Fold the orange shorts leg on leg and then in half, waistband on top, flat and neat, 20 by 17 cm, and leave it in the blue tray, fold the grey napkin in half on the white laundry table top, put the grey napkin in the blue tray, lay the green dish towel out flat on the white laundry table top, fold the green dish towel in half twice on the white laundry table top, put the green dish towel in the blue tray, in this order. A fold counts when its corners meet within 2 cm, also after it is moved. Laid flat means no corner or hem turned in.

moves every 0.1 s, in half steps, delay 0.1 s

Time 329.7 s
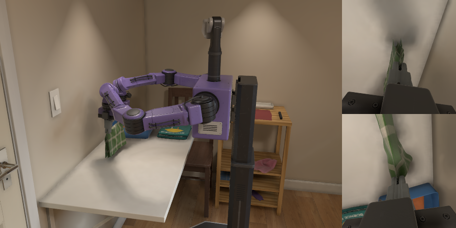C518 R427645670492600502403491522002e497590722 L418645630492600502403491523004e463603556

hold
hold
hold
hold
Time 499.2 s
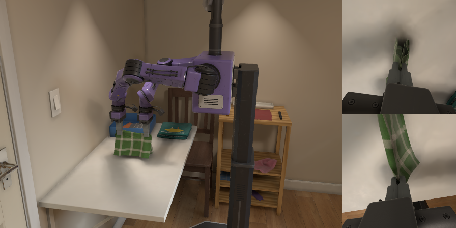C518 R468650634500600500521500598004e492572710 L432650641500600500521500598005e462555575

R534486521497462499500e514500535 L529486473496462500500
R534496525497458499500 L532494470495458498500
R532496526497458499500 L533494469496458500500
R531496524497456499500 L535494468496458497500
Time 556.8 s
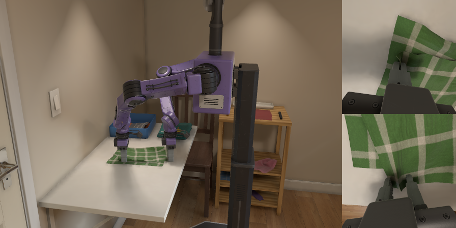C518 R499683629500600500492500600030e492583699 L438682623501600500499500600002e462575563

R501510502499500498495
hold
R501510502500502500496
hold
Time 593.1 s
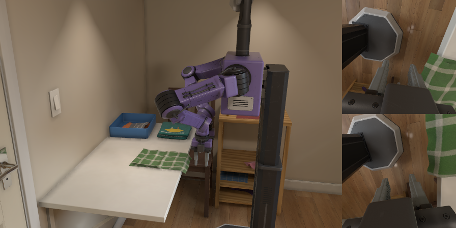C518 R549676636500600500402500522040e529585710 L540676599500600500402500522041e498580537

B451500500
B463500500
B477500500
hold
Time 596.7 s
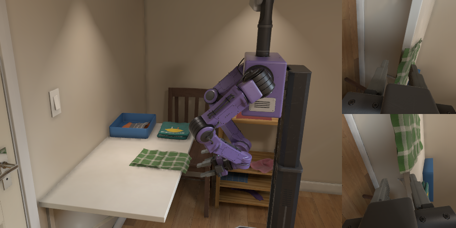C518 R543683638409536520465407508043e561613686 L535683598409536519464407508044e532610549

R498502501502500504500 L497500499502502504500e563532408
R490502503504500516500 L489502501504502516500e553530447
R482504505507500530500 L480504501507502530500e542530485
R476504506508500541500 L475504504510502540500
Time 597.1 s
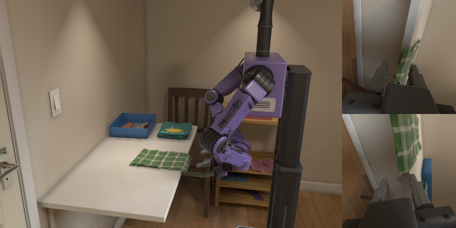C518 R542683638407532521469405507043e562613685 L533683598407532520469405507044e541616533

R479504507508500541500 L477502503510502540500
R487502505506500529500 L486502503506500529500
L494500501503500514500
hold
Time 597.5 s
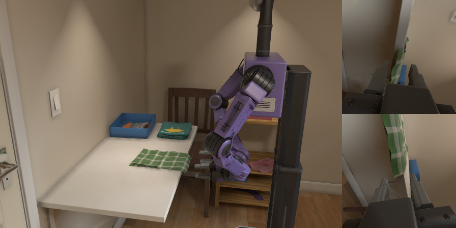C518 R539684639403511522490401503043e568620683 L530684598403511522489401502044e547621536

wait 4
R500498500
hold
hold
hold
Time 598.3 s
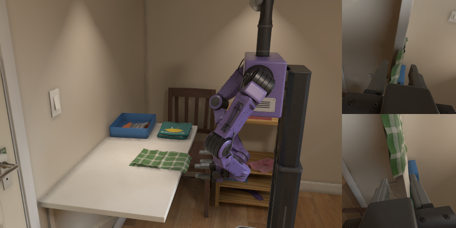C518 R539684639403510522490401502043e569620683 L530684598403510522490401502044e547621536

R484504508500500500503 L484500504
R467508515500500500505 L467502511500500500497
R455510522 L453502514
R450510522 L451502514
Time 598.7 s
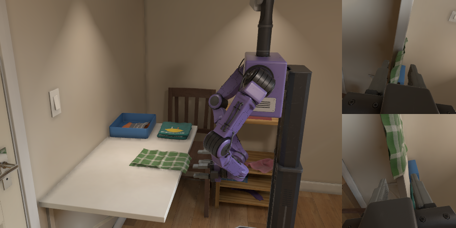C518 R536684641403510522491400502048e567619682 L527684599403510522490401502041e546621537

R457508518 L458500511
R464504512 L466500509
R471500509 L471500506
R471500506 L474500507
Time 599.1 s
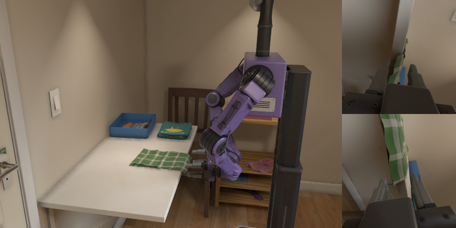C518 R529686643403510522491400502048e563616681 L520684601403510522490401502041e542619539

R470500507 L471500506
R471500506 L474500507
L481500503
R490498503
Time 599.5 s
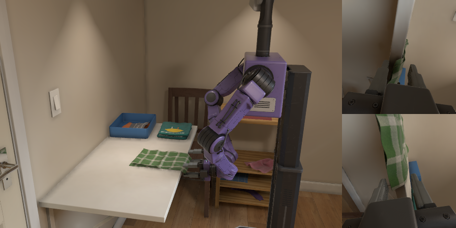C518 R524686645403510522490400502048e561613680 L515684602403510522490401502041e540617540

R498500501
hold
hold
R502496499500500500494 L500498500500500500496
R504490498500500500485 L500498500500500500490
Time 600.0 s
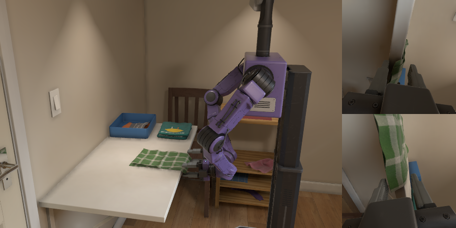C518 R523686645403510522490400502048e560612680 L514684602403510522490401502041e540617540

R506488499 L501496502
R506488499500500500490 L501496502500500500492
R506490499 L502494499
R504490500500500500490 L502494499500500500492
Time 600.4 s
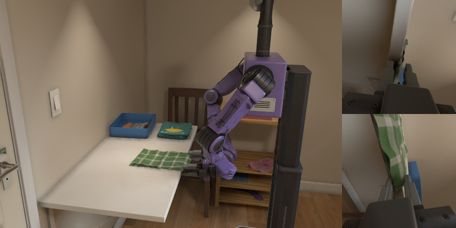C518 R524684645403510522490401502023e560612681 L514684602403510522490401502023e540617540

R504492500 L502494499
R504494500500500500494 L502496499500500500494
L502498499
R502500499500500500495 L502502499500500500495
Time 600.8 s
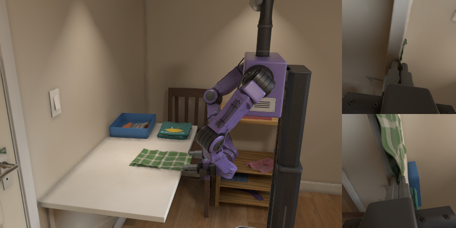C518 R525683644403510522490401502004e560612682 L515683602403510522490401502007e540616540

R500502500
R500504500 L503504501
hold
hold
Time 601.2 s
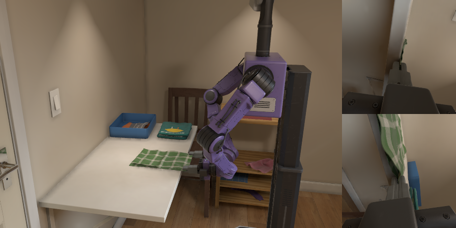C518 R525683644403510522490401502003e560612682 L515683602403510522490401502003e540616540

L500500500
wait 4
R498492501499500494500 L497492499499500494500
R496484500497500486500 L494484501495500487500
R494476501495500482500 L492476502495500482500
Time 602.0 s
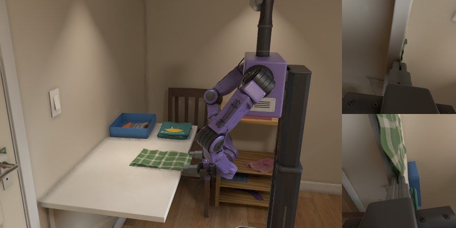C518 R525683644403511522490401502003e560612682 L515683602403511522489401502003e540616539

R491474500496500480500 L492474502494500480500
R490470503495500478500 L492470502495500478500
R488464502495500473500 L490464503495500473500e477458465
R488462502491500471500 L488462504494500471500
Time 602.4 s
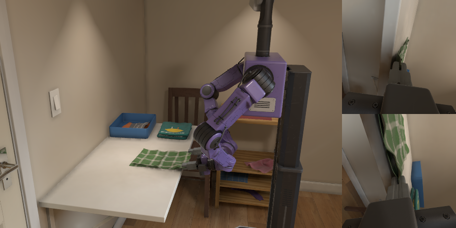C518 R524679645405523521478403505003e554604685 L514679602405523521478403505003e535611535

R488460502493500470500 L488460502493500470500
R488460504493500470500e469418523 L488460502493500470500
R488460504493500470500e473414526 L488460502493500470500
R486458503493500470500e478412527 L487458505493498470500
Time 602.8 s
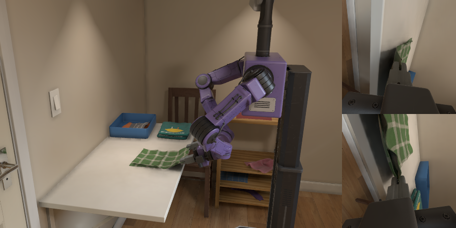C518 R522672645410540520461408509003e547590688 L512672603410540520461408509003e531603529

R484456504493500470500 L485454506493500470500
R481452503493500470500 L482452505493500470500
R481450503493500470500 L481450503493500470500
R481450503493500470500 L482450505493500470500
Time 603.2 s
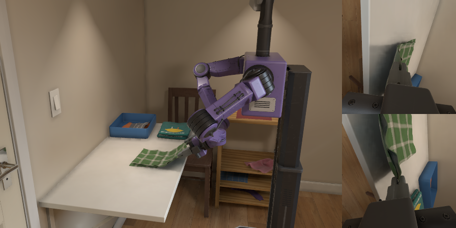C518 R519665646419556518446417512003e544575693 L509665603419556517446417512003e529594524

R482450505493500470500 L484450504493500470500
R482450505493500470500 L484452504492500468500
R482450505493500470500 L484450504493500470500e497462481
R481448503493500470500 L482448505493500470500e497464486
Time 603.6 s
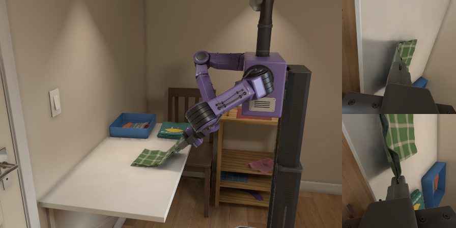C518 R516656646430570515432428516003e545560698 L506656604430570515432428516003e527586520

R480444504492500472500 L481444503494500471500
R481442503493500474500e529444541 L481442503493500474500
R481442503493500474500 L481442503493498474500
R481442503495500473500 L482442505493498474500
